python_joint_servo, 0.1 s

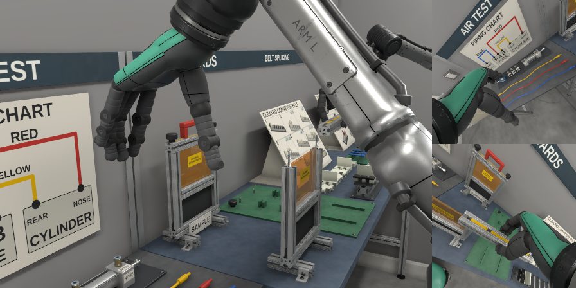R joints 116 77 -83 136 82 -87 59, 386 -215 292, -1 0 -100, 100 1 -1, 20, tips 15 23 124, 23 58 126, 6 58 126, -10 42 56, -22 41 51. L joints 9 78 42 109 83 -102 12, 381 459 359, 0 0 -100, -100 0 0, 96, tips 15 12 123, 21 -106 124, 4 -106 125, -13 -107 122, -28 -104 102. Torso joints 295. Base. Camera 105 806 465, 51 -83 -21, -85 -52 -2
right.servo_j([2.020, 1.341, -1.442, 2.382, 1.439, -1.520, 1.029])
right.gripper.move(0.020)
right.move_thumb(0.015, 0.023, 0.124)
right.move_index(0.023, 0.058, 0.126)
right.move_middle(0.006, 0.058, 0.126)
right.move_ring(-0.010, 0.042, 0.056)
right.move_little(-0.022, 0.041, 0.051)
left.servo_j([0.154, 1.366, 0.728, 1.911, 1.457, -1.772, 0.203])
left.gripper.move(0.096)
left.move_thumb(0.015, 0.012, 0.123)
left.move_index(0.021, -0.106, 0.124)
left.move_middle(0.004, -0.106, 0.125)
left.move_ring(-0.013, -0.107, 0.122)
left.move_little(-0.028, -0.104, 0.102)
torso.move(0.295)
base.move(0.000, 0.000, 0.000)

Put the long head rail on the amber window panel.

right.servo_j([2.085, 1.121, -1.498, 2.331, 1.436, -1.543, 1.199])
right.gripper.move(0.006)
right.move_thumb(0.016, 0.038, 0.121)
right.move_index(0.023, 0.050, 0.122)
right.move_middle(0.006, 0.050, 0.122)
right.move_ring(-0.011, 0.042, 0.056)
right.move_little(-0.021, 0.041, 0.051)
left.servo_j([0.154, 1.364, 0.729, 1.910, 1.456, -1.773, 0.202])
